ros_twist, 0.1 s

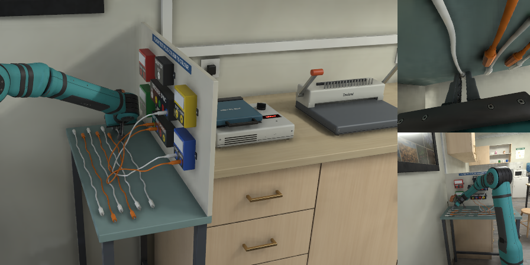R 784 155 15, 36 68 -64, -89 46 0, 11. Base. Camera -421 -1255 797, 71 58 -40, 65 -76 3

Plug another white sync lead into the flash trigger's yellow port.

twist: {linear: {x: 0.007, y: -0.007, z: 0.018}, angular: {x: 0.00, y: 0.00, z: 0.00}}
gripper: {position: 0.000}
cmd_vel: {linear: {x: 0.000, y: 0.000}, angular: {z: 0.00}}
